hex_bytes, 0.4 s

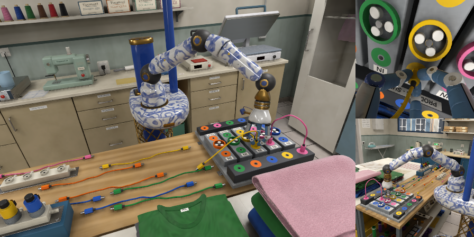R 298 542 734, -11 97 -24, 99 13 6, 9, tips 0 -12 144, 11 6 143, -10 8 143. Base. Camera 612, -3 48 88, 100 7 0

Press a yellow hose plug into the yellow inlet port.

81580984D800800800CB580080080080F80980D7FA80D805800800800
